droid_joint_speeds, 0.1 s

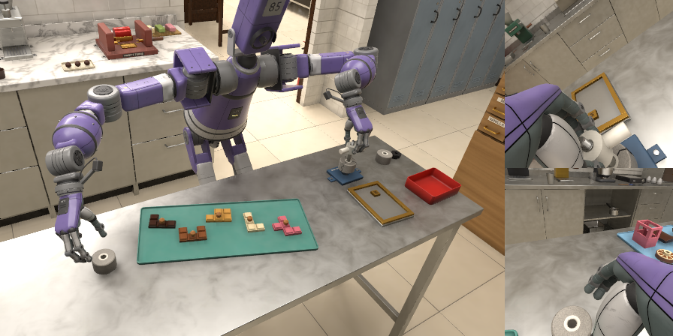R joints 105 87 -77 60 109 -45 15, 512 -646 70, 30 36 -88, 76 -65 0, 70, tips 15 4 124, 24 89 126, 7 89 125, -10 40 67. L joints 141 68 -100 130 69 -75 66, 479 221 125, 0 0 -100, -100 -2 0, 29, tips 15 -23 124, 25 -68 126, 7 -67 125, -10 -40 60. Torso joints 375. Base. Camera 1281 -691 833, -68 44 -58, 49 87 8

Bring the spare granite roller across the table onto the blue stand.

[-0.26, -0.10, -0.10, -0.01, 0.18, 0.34, -0.05, 0.38, 0.000, 0.015, 0.000, 0.000, -0.016, 0.000, 0.000, -0.010, 0.000, 0.000, 0.000, 0.000, 0.25, -0.08, 0.30, -0.18, 0.45, -0.31, -0.21, 0.85, 0.000, 0.000, 0.000, 0.000, 0.000, 0.000, 0.000, 0.000, 0.000, 0.000, 0.000, 0.000, 0.001, 0.000, 0.000, 0.00]
